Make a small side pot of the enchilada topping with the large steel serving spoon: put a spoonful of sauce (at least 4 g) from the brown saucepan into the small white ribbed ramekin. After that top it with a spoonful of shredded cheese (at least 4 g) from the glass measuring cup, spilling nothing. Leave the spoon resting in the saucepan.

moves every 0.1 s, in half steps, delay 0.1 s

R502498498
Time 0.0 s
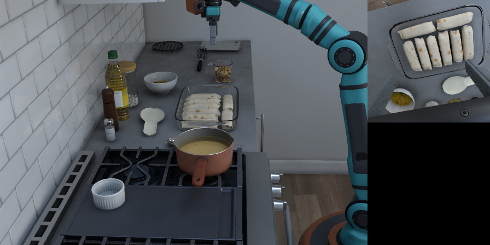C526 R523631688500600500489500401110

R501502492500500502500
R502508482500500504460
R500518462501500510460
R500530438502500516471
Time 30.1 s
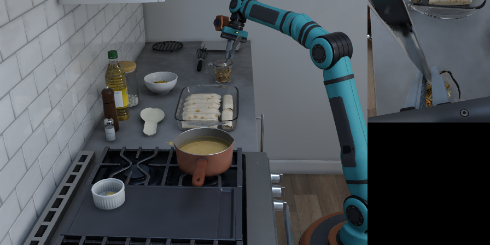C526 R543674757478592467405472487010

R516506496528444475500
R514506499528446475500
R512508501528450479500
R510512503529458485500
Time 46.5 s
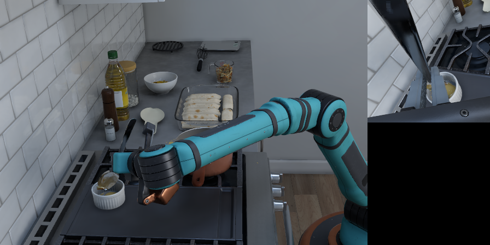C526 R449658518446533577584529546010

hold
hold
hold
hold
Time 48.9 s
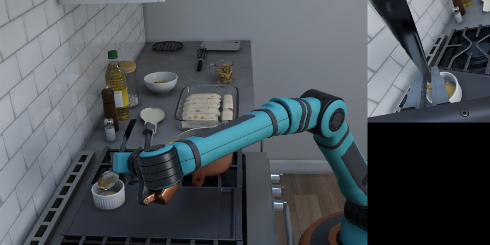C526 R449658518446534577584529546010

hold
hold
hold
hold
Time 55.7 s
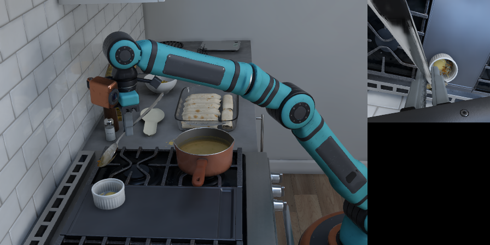C526 R455650538498600499535500406010

hold
hold
hold
hold
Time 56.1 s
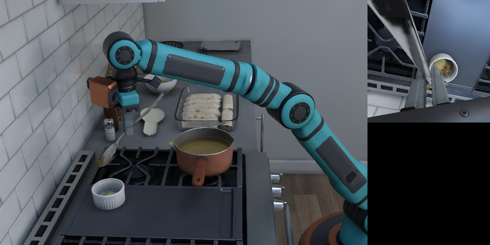C526 R455650538498600499535500406010

hold
hold
hold
hold
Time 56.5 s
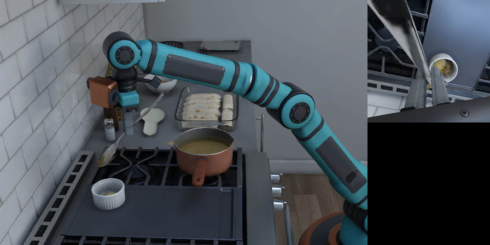C526 R455650538498600499535500406010

hold
hold
hold
hold
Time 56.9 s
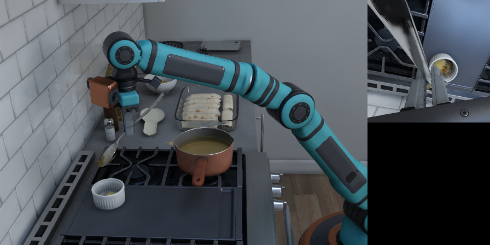C526 R455650538498600499535500406010

hold
hold
hold
hold
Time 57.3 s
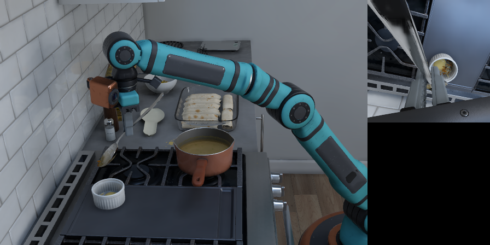C526 R455650538498600499535500406010

hold
hold
hold
hold
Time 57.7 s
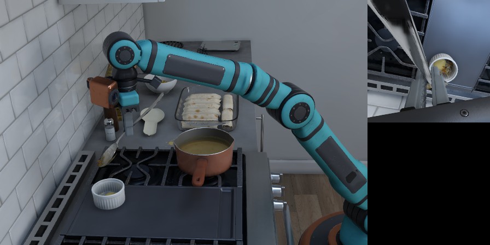C526 R455650538498600499535500406010

hold
hold
hold
hold
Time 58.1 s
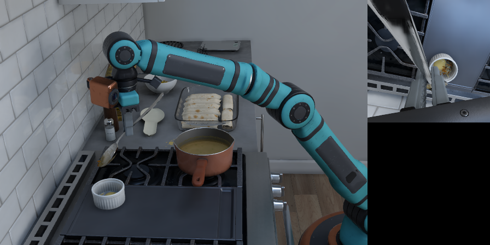C526 R455650538498600499535500406010

hold
hold
hold
hold
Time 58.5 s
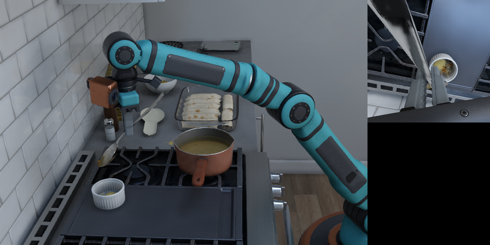C526 R455650538498600499535500406010

hold
hold
R513496507
R524496514498502502500
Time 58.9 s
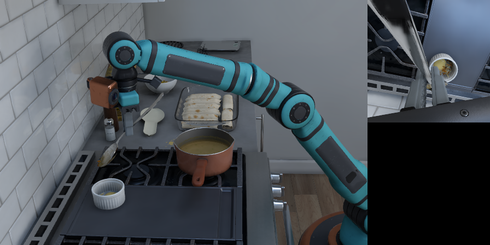C526 R455651538498600499535500406010

R547496527499502506500
R570496539497504508500
R594498551497504510500
R613498561495506513500
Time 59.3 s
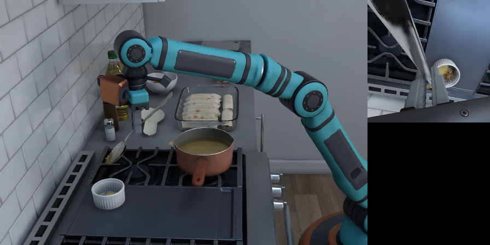C526 R465651543495600498533500406010

R626500568495506513500
R634500571495506515500
R638500572495506515500
R638502572495508515500
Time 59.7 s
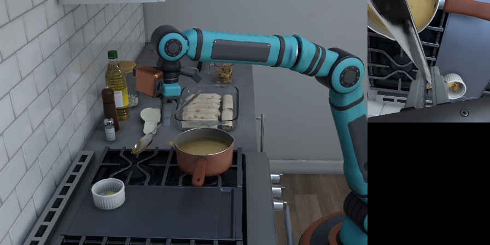C526 R485651554487599496530500405010

R638502574495508515500
R634502573495508515500
R628504567497506512500
R615508561497506510500
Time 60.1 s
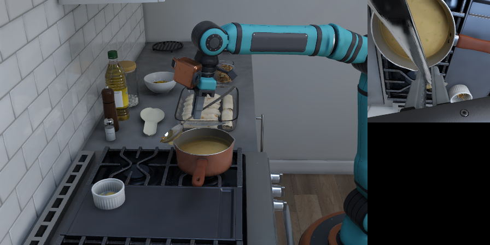C526 R505652564479598494526500403010

R591522549499504508500
R568538537499504506500
R542556522
R521570512
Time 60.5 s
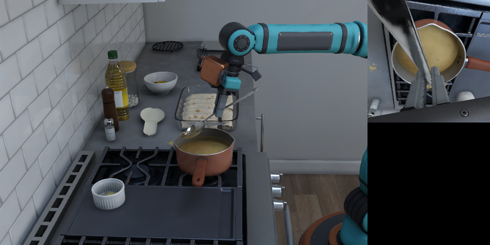C526 R520658572474596494524500403010

R506578503
R500578502
R500570500
R500562500498500504500
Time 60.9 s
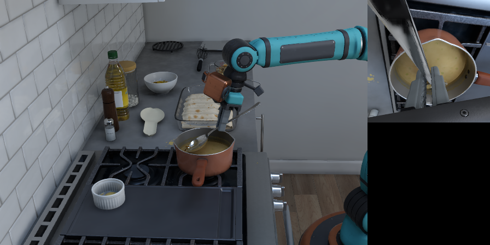C526 R520669572475597494523500403010

R502550500
R502540500499500506500
R502528502
R502518500
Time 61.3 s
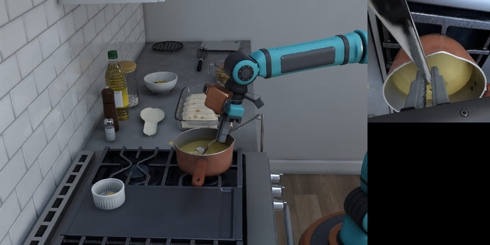C526 R520679572472596493523500403010

R502510500
hold
hold
R502498502
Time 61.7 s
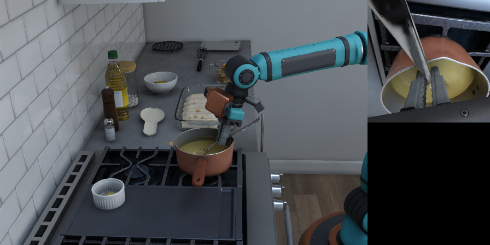C526 R520680572472596493523500403010

hold
hold
R502496500500500502527
hold
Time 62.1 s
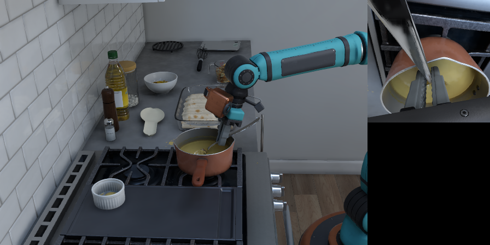C526 R520680572472596493523500403010

hold
R502498502
hold
R504492502
